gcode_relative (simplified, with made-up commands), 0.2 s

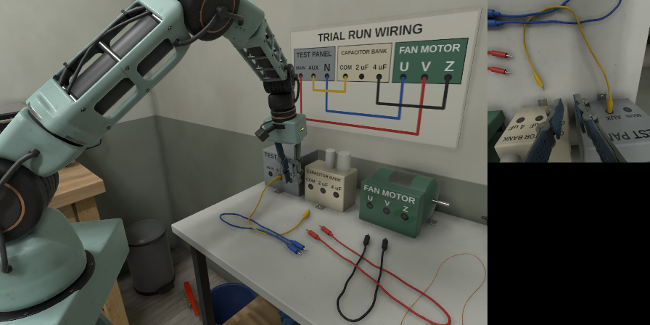R 488 415 94, 11 14 -98, -76 65 0, 23. Base. Camera 330 -382 447, 3 94 -35, 100 -6 -8

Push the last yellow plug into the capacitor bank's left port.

G91 G1 X12.2 Y-36.0 Z-6.7 A0.2 B0.2 C4.2 S23.3
